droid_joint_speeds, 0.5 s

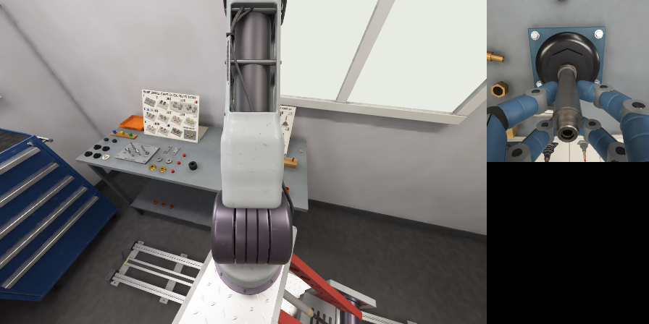R joints 67 39 118 0 23 -77, 388 -445 952, 0 -1 -100, 98 17 0, 11, tips 18 -14 145, 18 13 146, -18 5 146, -18 -4 146. Torso joints 545. Base. Camera 160 117 1518, 28 -63 -72, -91 -41 0

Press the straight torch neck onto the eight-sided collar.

[0.00, 0.02, 0.00, 0.00, -0.02, 0.00, 1.00, 0.000, 0.000, 0.000, 0.000, 0.000, 0.000, 0.000, 0.000, 0.000, 0.000, 0.000, 0.000, 0.000, 0.000, 0.000, 0.000]
